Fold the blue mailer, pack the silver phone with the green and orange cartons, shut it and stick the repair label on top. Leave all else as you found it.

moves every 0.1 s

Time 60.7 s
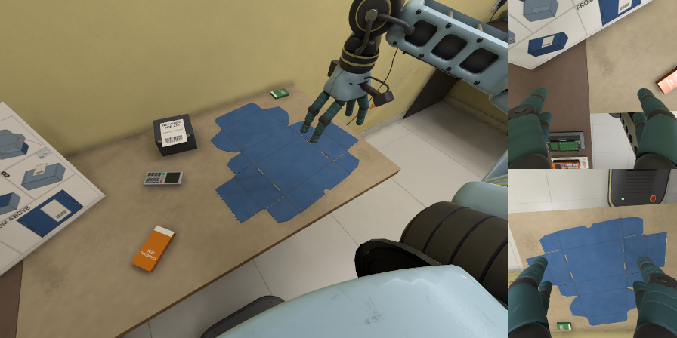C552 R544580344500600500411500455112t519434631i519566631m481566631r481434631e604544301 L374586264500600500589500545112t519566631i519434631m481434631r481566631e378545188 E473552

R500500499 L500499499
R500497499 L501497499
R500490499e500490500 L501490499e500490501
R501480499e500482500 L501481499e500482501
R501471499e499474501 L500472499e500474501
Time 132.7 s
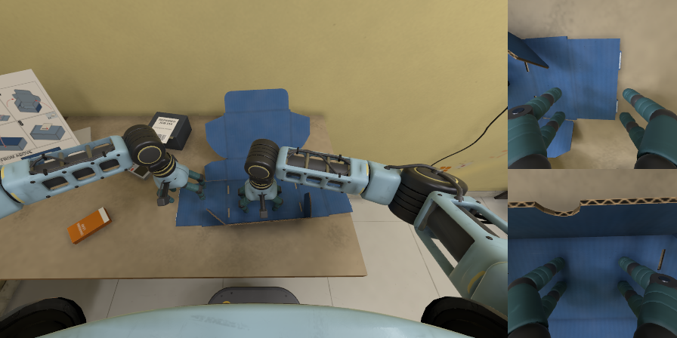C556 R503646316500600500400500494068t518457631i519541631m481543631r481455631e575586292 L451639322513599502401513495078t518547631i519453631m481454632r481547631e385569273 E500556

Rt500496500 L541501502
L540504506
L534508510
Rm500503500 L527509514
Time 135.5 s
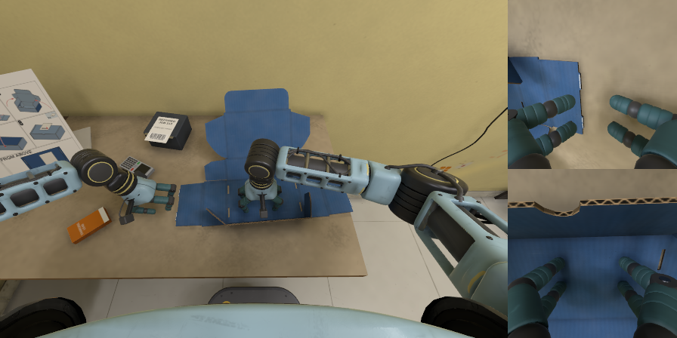C556 R503646317500600500400500494069t518457631i519542631m481543631r481455631e576586292 L433644313534594502406534495036t519526611i519474611m481474611r481526611e375563254 E500556

L495511497500500499500
hold
hold
hold
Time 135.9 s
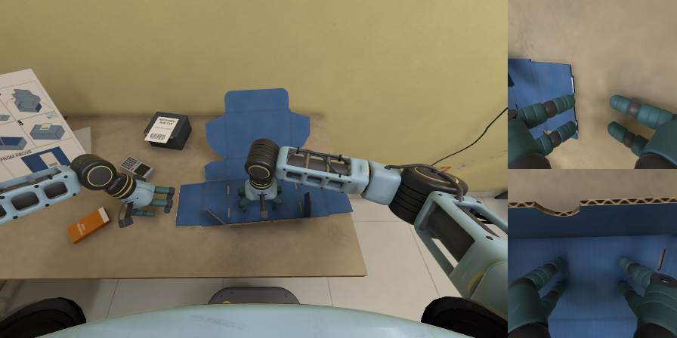C556 R503646316500600500400500494069t518457631i519542631m481543631r481455631e576586292 L432646312534594502406535495036t519526611i519474611m481474611r481526611e375563254 E500556

R500506500 L501495496499500502500t500502501i500498501m500498501r500501501
R498504500 L501490492498501503500t500513512i500485515m500485515r500515515
R495504498 L502486489498501504500t500518519i500481520m500481520r500519520
R492504496500501500500 L502486487498501505500t500514516
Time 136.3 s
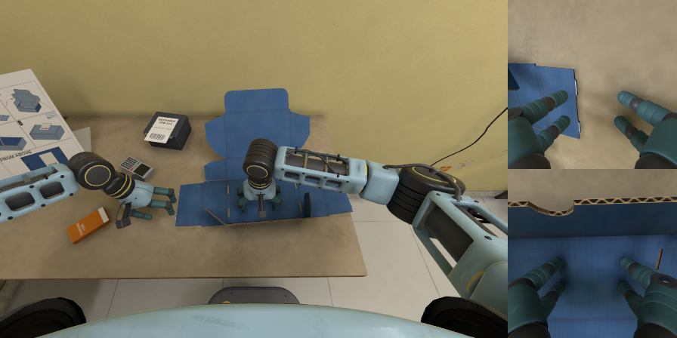C556 R502646316500600500400500494073t519454631i519543631m481543631r481454631e575586292 L432643310531595501405531495065t519541626i519460626m481460626r481540626e374562252 E500556

R488504493 L502488485498501505500i500490508m500490508r500510508
R486504491500502500500 L502490484498502505500t500504503i500496503m500496503r500504503
R484504490500502500500 L501492482497502505500
R484504490500502500500 L502494481497502505500
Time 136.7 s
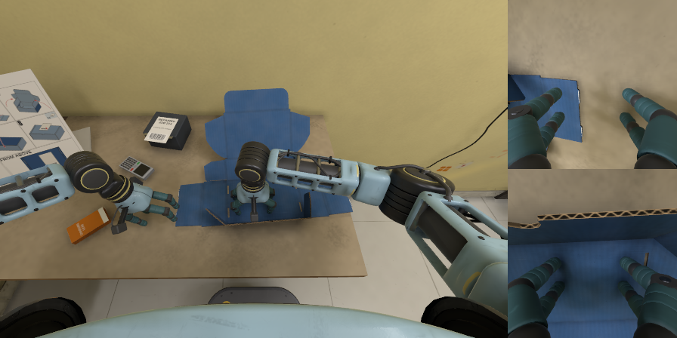C556 R497646314500600500400500496075t518452631i519543631m481544631r481453631e571587292 L432640304526597498403525496077t519547631i519453631m481453631r481547631e373560250 E500556

R483504490500502500500 L502496481497501504500
R484504491500502500500 L502498481497501504500
R485504491500502500500 L502499481497501504500
R487503492500502500500 L503499480497501505500
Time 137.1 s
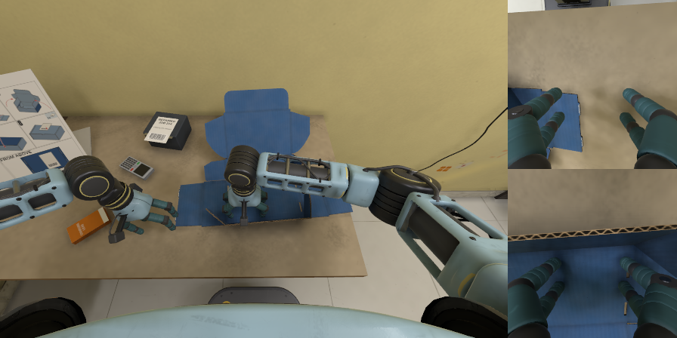C556 R492646311500600500400500498075t518452631i519543631m481545631r481453631e567588293 L433639298521598495402521496077t519547631i519453631m481453631r481547631e373559249 E500556

R492498494 L503498481498502505500
R497493497 L503498481498502505500
R507492501t500505500i500499499m500497500r500504500 L503498481498501504500
R516494505t501500500i500502500m500501500r500499500e514493502 L504498480498501504500
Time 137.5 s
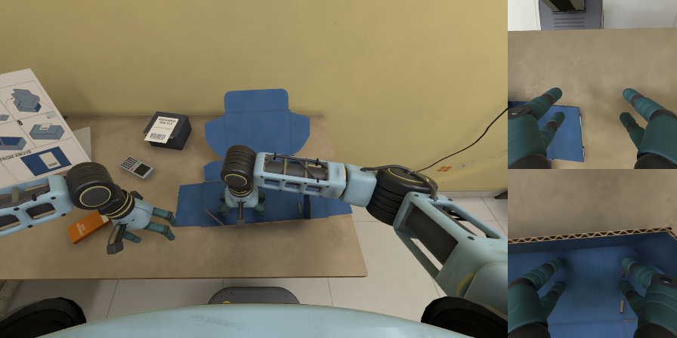C556 R492644311500600500400500499073t518455631i519544631m481545631r481455631e566588293 L434639292516598493401515497077t519547631i519453631m481453631r481547631e373558247 E500556

R523498508t500499500r500499500 L507499482
R525500509 L511500486
R525500510 L514501493
R524502509i500501500 L516502500
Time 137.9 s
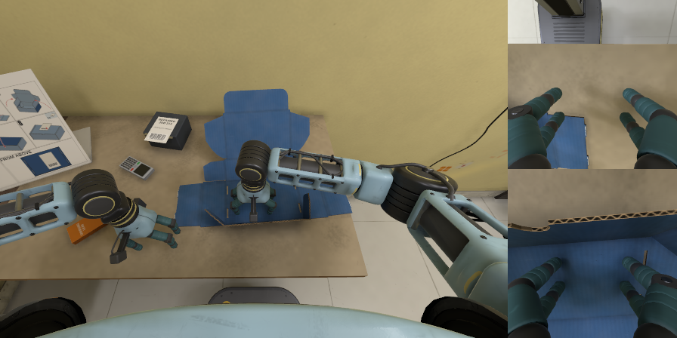C556 R499644314500600500400500499077t519453631i519546631m481546631r481453631e572586293 L437639288514599492401514498077t519547631i519453631m481453631r481547631e372559248 E500556

R519508507 L517503505
R514514504 L517503507
R508513502 L512502506
Le503502509
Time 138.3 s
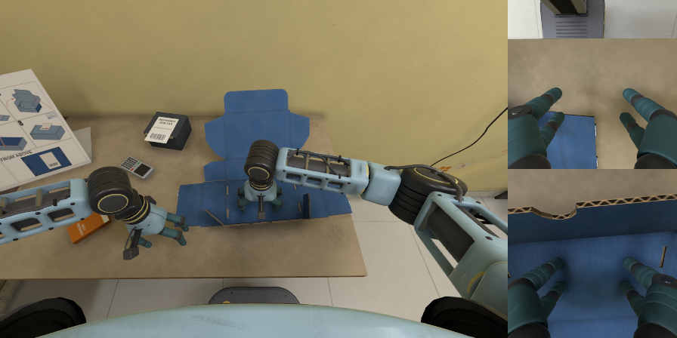C556 R503646316500600500400500499077t519454631i519547631m481547631r481454631e576586292 L441640290514599491401514498077t519547631i519453631m481453631r481547631e374563253 E500556

hold
Rr500498500
hold
Rt500498500
R502504500r500497500
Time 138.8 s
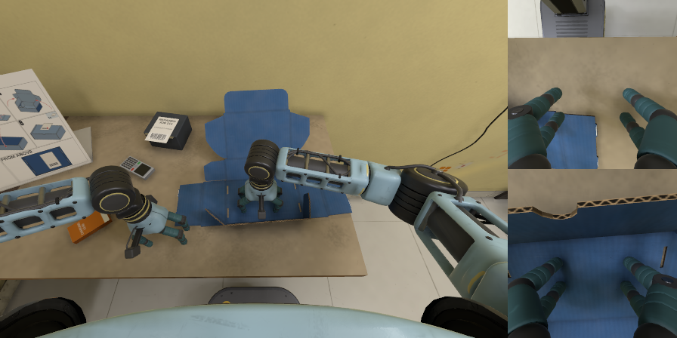C556 R503646316500600500400500499077t519454631i519547631m481547631r481455631e576586292 L442640291514599491401514498077t519547631i519453631m481453631r481547631e375562254 E500556

R501496499500499500500
R496493496t500497501r500496501
R489492492500498500500
R482494487500498501500t500501500r500501500
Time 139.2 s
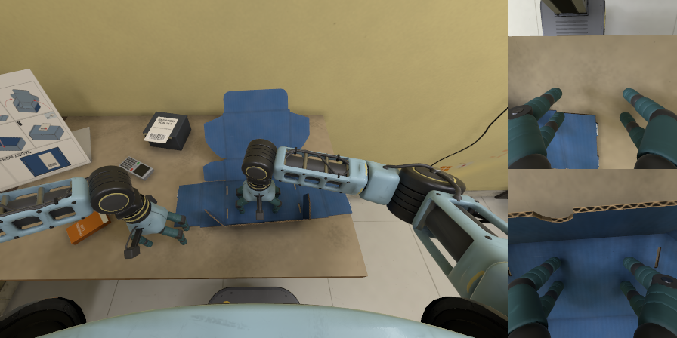C556 R501644314500600500400500498080t519451632i519547631m481547631r481451632e574586292 L441640290514599491401514498077t519547631i519453631m481453631r481547631e374562253 E500556

R478497486500497501500r500502500
R478500486
R478501486500498500500
R478501486
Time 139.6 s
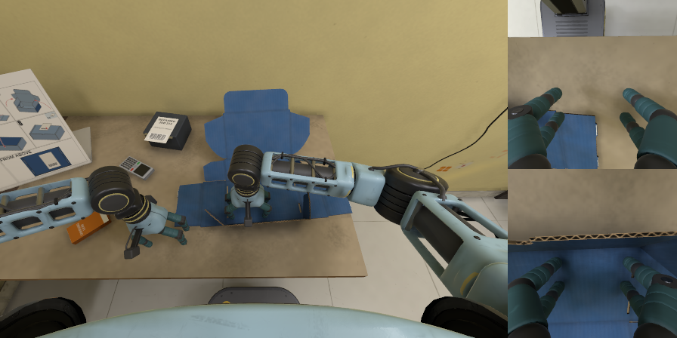C556 R494644310500600500400500495078t519453631i519547631m481547631r481453631e569587293 L441640290514599491401514498077t519547631i519453631m481453631r481547631e374562253 E500556

R478500486
R478499487500501500500
R479499488 L501499499
R481500489501502501500
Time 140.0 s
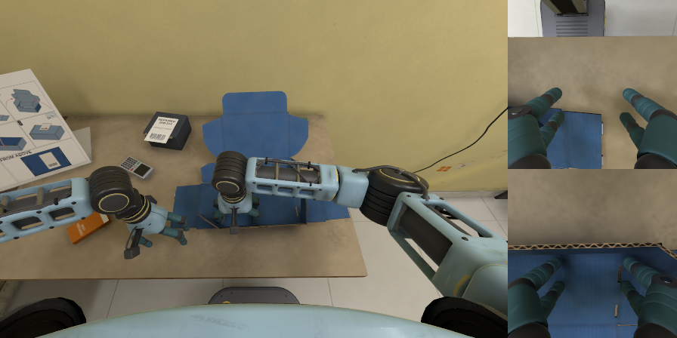C556 R486644306501600499400500496077t519453631i519546631m481547631r481453631e562588293 L441640290514599491401514498077t519547631i519453631m481453631r481547631e374562253 E500556

R482500490501503501500
R483500491i500501500
R484499492500503500500
R488499494
